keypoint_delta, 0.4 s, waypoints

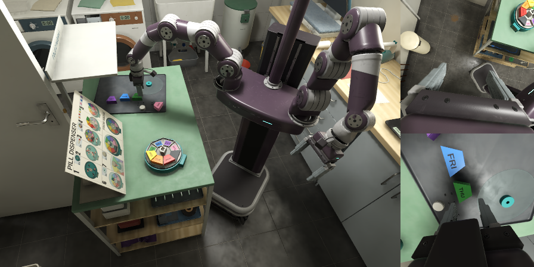R -300 946 1043, -1 100 1, -7 -1 100, 52. L 380 701 425, -42 90 -13, -31 -1 95, 94. Base. Camera 1009, 3 79 62, 100 -4 0

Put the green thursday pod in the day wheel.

R498503502504500501503500501 L501500500499500499499501499 B500500500
